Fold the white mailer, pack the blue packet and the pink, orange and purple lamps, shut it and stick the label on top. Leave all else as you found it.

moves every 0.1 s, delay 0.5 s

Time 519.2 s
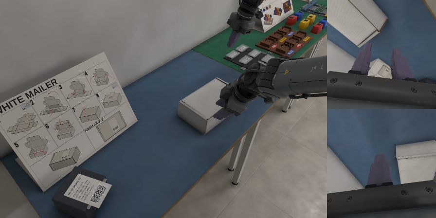C543 R572642505476597501562516423000e664561533 L544648407466586537476531408040e585544321

L472492477510486504500
L471492477510486504500
L470492476510486504500
L471492477510486504500
L472492478511486504500
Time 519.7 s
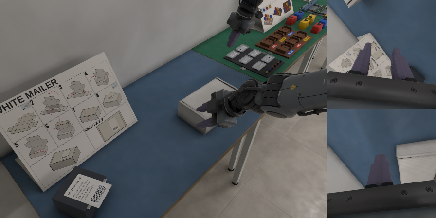C543 R572642504476597501562516423000e664561533 L527643394449575542498548413040e588540315

L472492477511487504500
L471491476510487504500e499503503
L470491477510486503500
L470491478510486503500
L471492477510486504500
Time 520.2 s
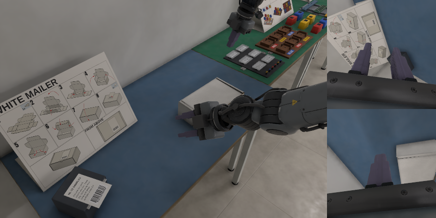C543 R572642504476597501562516423000e664561533 L511639381432562540516565426040e591540314

L472492476510486504500
L472491477510486504500
L471491477510486504500
L471492477511486504500
L471492477511486504500
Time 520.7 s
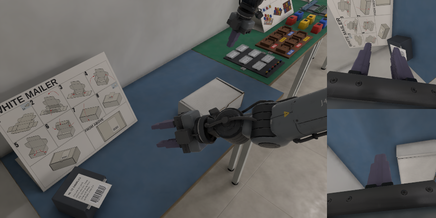C543 R572642504476597501562516423000e664561533 L494634368419550532528580447040e591542316

L471491477510486503500e490508514
L473492479509486503500e489507514
L483495487505491502500
L496499497
L500500499500500500500
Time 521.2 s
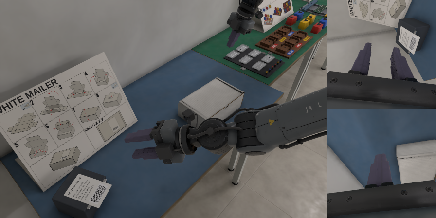C543 R572642504476597501562516423000e664561533 L478629355409538517533591473040e591548323

L500500499
hold
hold
hold
hold
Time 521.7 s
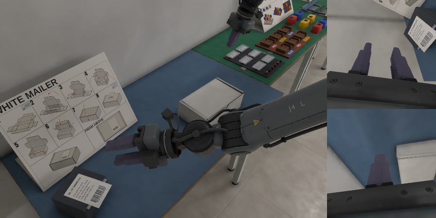C543 R572642504476597501562516423000e664561533 L469627348406533506532594489040e587551328

L499500501
hold
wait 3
R500503500 L500503500
R500509500e500508501 L500509500e500509500
R500515501e500517500 L500515500e500516499
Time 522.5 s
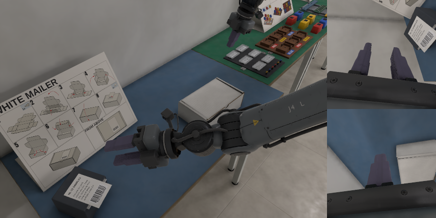C543 R572642504476597501562516423000e664561533 L469627348406533507532594488040e587551328

R500520500e500520500 L500520500e500521500
R500525499e499520501 L500524500e499523504
R500525500e499520501 L500524500e499523504
R501521501e500519500 L500521500e500521501
R500519500e501519500 L500519500e500520500
R500519500e500519500 L500520500e500520500
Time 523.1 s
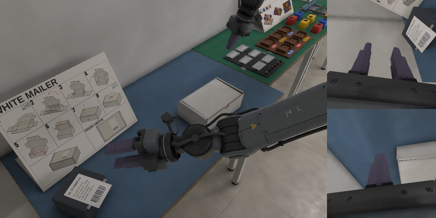C543 R572647505476597501562516423000e663565533 L469631348406533507532594488040e587555329

R500520500e500520500 L500520500e499520500
R500520500e500520500 L500520500e500520500
R500520499e500520500 L500519500e500520500
R500519500e500520500 L500519500e500519499
R500519500e500520500 L500519500e500520499
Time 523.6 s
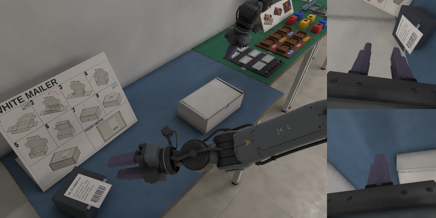C543 R572659505476597501562516423000e663576533 L469643347406533507532594488040e587567330

R500519500e501520500 L500519500e500520499
R500520500e500520500 L500520500e500520500
R500519500e500520500 L500519500e500519499
R500515500e502520500 L500515500e501518496
R500510500e502516499 L500509500e501513495
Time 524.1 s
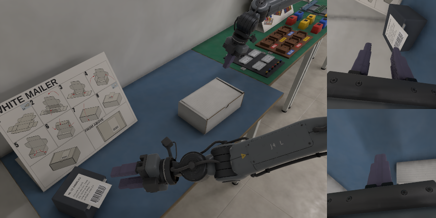C543 R572671504476597501562516423000e663587534 L469655347406533507532594488040e587578330

Le500505497
L500501500
hold
hold
hold
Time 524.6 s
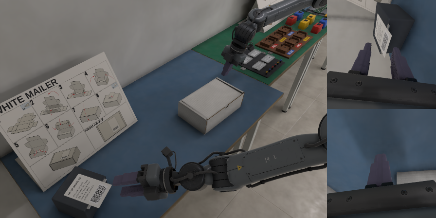C543 R572681505476597501562516423000e663598533 L469665348406533507532594489040e587589329

L484506500
L470511501
L471508504
L481506502
L492504499
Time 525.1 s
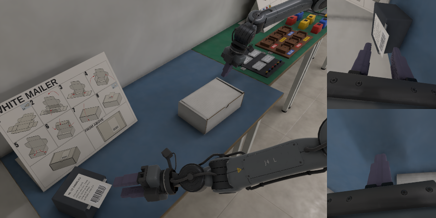C543 R572682504476597501562516423000e664600533 L469666348406533507532594488040e587591328

hold
hold
L501501500500500500460
hold
L500500500
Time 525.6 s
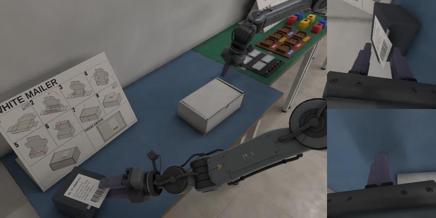C543 R572682505476597501562516423000e663600533 L458669348406533507532594488040e577593341

hold
hold
hold
hold
hold
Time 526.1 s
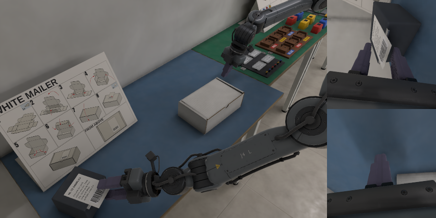C543 R572682504476597501562516423000e664600533 L457670348406533507532594488040e577593341

hold
hold
L501493500
L503484499
L509474496500500500500
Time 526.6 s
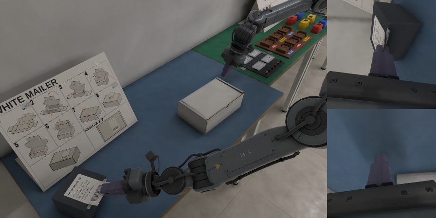C543 R572682504476597501562516423000e664600533 L457669348406533507532594488000e577593341

L514466494e518481458
L513463495e515477461
L509466497e511479470
L504480499
L501494500
hold
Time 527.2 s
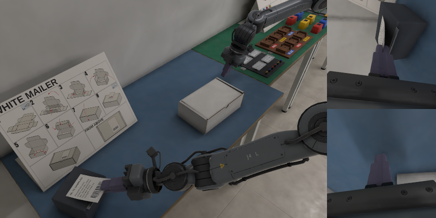C543 R572682505476597501562516423000e663600533 L459663348406533506532594489000e581591333

hold
R511492485499503500500 L514500515500502501500
R522483470498507500500 L529501531500504501500
R526480464497508500500 L537504536501505500500
R519479464496508500500 L534501537501505501500e513502496
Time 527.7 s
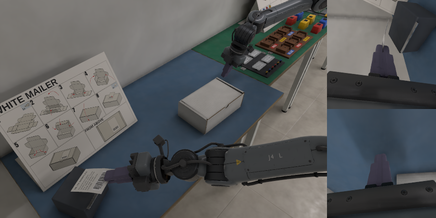C543 R572682504476597501562516423000e664600533 L463649346406533506532594489000e586582319

R505477464496509500500 L532500536500504502500e511503498
R493475465496510499500 L533501536500505501500e511504500
R479475472496510499500 L534501536501505501500e512506502
R468478478497509500500 L533501536501505501500e512507504
R462480483497508500500 L533502537501505501500e511509505
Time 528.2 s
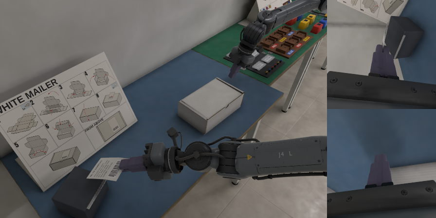C543 R579676494476597500555514418000e670599532 L474650357406532512531594488000e591583318

R460480485497507500500 L533501537501505501500e511509507
R461481485497507500500 L533501536500505501500e511510508
R460481485497507500500 L533501537500505501500e511511509
R459481486497508500500 L534501537501504501500e512512510
R463482487498507500500 L533500536501504501500e512511512
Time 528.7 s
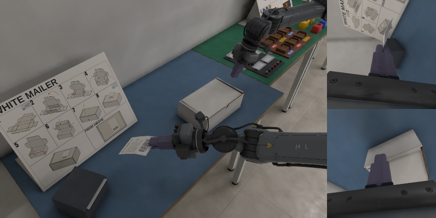C543 R573663477476597498539507408000e667605517 L493650377407531520528595486000e598585318

R478489492499504500500 L533501537501505501500e512511513
R493496498 L534502536501505502500e512512513
L536502537501505501500
L534501537501505501500
L532500536500505501500
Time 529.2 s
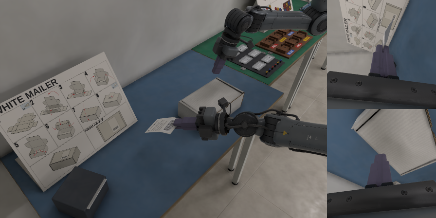C543 R550652469476597495525501403000e648611498 L511651398409529529525596484000e604591322

L533501536500505501500
L535502537501505501500e511510519
L534501536501505501500e510510519
L532501536501505501500e512510520
L533501536501504501500e513509522
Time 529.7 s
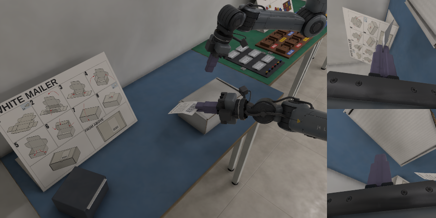C543 R545649466476597495522500402000e642611496 L531651419411526538521596484000e612598330

L534501536500504501500e513508522
L532501534500505500500
L519501520500503500500
L505500506
R499500499
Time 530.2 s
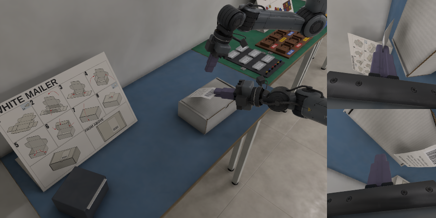C543 R545649466476597495522500402000e642611496 L549652439415524546518597483000e619603341

hold
L500502500
L500512500
R501503499 L499523499
R504517496 L500525498
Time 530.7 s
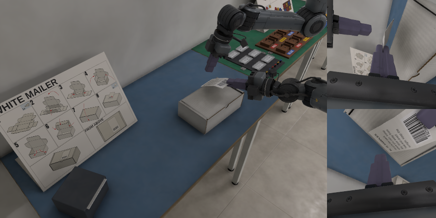C543 R545649467476597495522500402000e642611496 L562652452417523551516597482000e624606349

R507531492 L502521497
R507534491 L504516497
R506530493 L503513496
R504524496 L501509497
R502519498 L501505500
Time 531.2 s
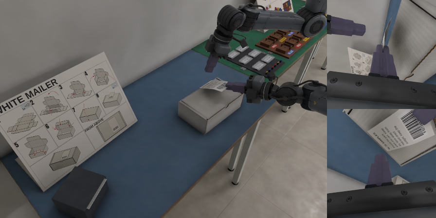C543 R545649466476597495522500402000e642611497 L562658452417523551516597482000e624607351

R501514499
R500510500 L500500500
R500506499
R500506499 L500500499500500500514
hold
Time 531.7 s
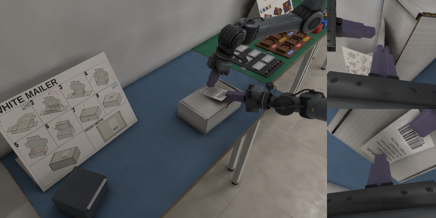C543 R548666463476597495522501402000e642611505 L563666450417523551516597482000e626608354

hold
hold
hold
hold
L501499498
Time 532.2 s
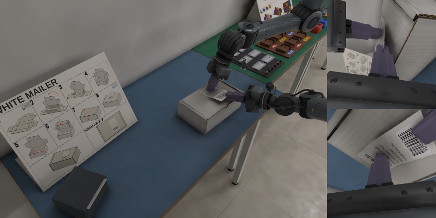C543 R548670462476597495522501402000e642611506 L563667451417523551516597482000e626608354

L508496494e500498493
L517493489
L523492485
R500504499 L526491483
R502499498 L533492479
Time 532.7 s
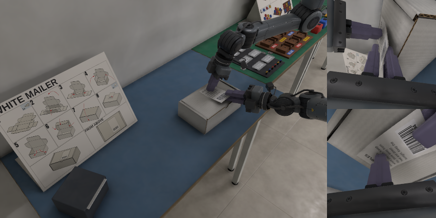C543 R548670462476597495522501402000e642611506 L563667451417523551516597482014e626608354

R504493495 L538493476
R511491487 L540497475e516489484
R517495482 L535499478
R512503488 L520500488
R504509496 L506501497
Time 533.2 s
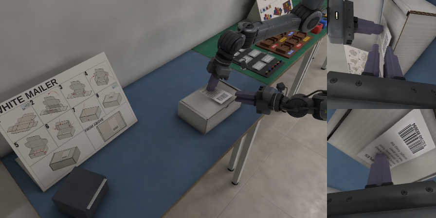C543 R548670462476597495522501402000e641611506 L573663445417523551516597482014e630605348

R499510500
R500508499 L499500500
hold
R502504499
R503498497
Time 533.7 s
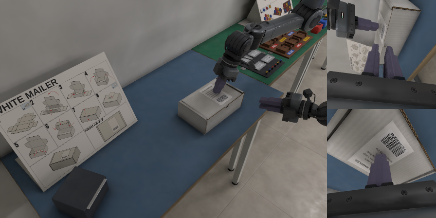C543 R554668456476597495522500402000e643611508 L591661433417523551516597482014e638600340

R506492494
R512491486
R518496481
R514503485
R506509494
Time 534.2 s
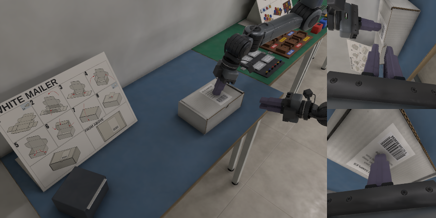C543 R554670456476597495522501402000e642610508 L591661433417523551516597482014e638600340

R501510499
R500508500
R500505500
L500500500
hold
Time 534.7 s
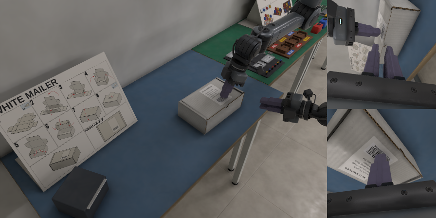C543 R560668449476597495522500402000e642610511 L591661433417523551516597482014e638600340

hold
R503485505500500500540 L492490483500500500540
R508466512500500500540 L485481466500500500540
R516463519499500500540 L483478459500500500540
R526470528500500500540 L484479464500500500540e482479465
R531474533501500500540 L491487480500500500540
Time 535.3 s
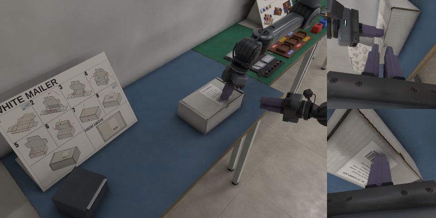C543 R560670449476597495522500402000e642610511 L591661433417523551516597482014e638600340

R531475533500500500540 L497496494501500501540
R532475532500500500540 L500500500501500501540
R530477529501500500533 L501501500500500500540
R517486518
hold
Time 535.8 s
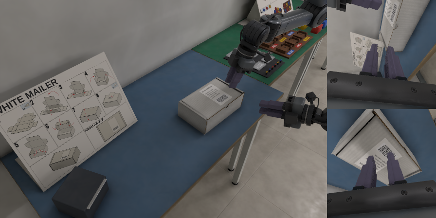C543 R568656457476597494522500402032e654609514 L584652417417524551517597482025e632591324

R499500501
hold
hold
L500500500
hold
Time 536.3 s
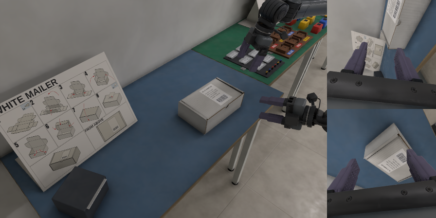C543 R583644473476597495522500403094e676602516 L583651416417523552516597482054e631590322

hold
hold
hold
hold
hold
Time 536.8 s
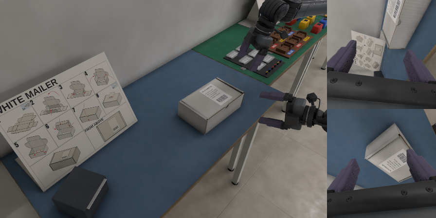C543 R583644473476597495522501402094e676602517 L583651416417523551516597482094e631590322

hold
hold
hold
hold
hold
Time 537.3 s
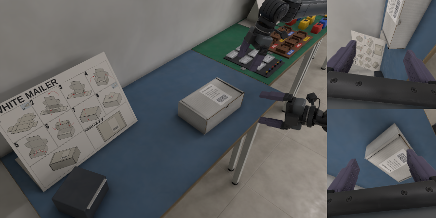C543 R583644473476597495522501402094e676602517 L583651416417523551516597482094e631590322

done
